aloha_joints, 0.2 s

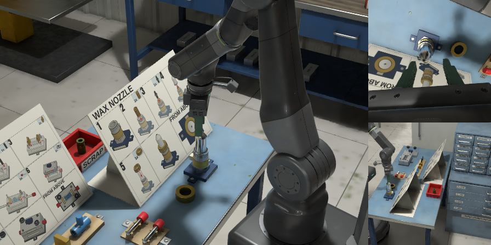R joints 3 25 108 0 46 -36, 421 -81 177, 0 0 -100, -54 84 0, 51. Torso joints 494. Base. Camera -357 892 1083, 53 -62 -58, -76 -65 -1
[0.046, 0.437, 1.891, 0.004, 0.811, -0.620, 0.46, 0.494, 0.000, 0.000, 0.000]

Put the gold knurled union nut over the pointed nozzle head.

[-0.063, 0.398, 1.941, 0.005, 0.804, -0.512, 0.67, 0.494, 0.000, 0.000, 0.000]
